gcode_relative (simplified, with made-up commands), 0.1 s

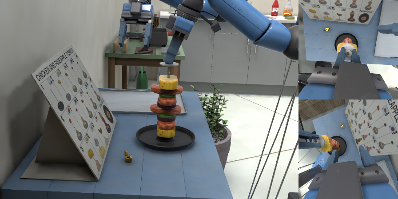R 652 15 290, 17 51 -84, 95 -32 0, 69. L 558 115 262, 33 -9 -94, -26 -97 0, 23. Base. Camera 778 1197 474, -14 -94 -30, -99 14 3

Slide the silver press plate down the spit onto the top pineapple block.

T2 G91 G1 X0.2 Y0.0 Z-2.6 A0.0 B0.0 C0.0 S15.4
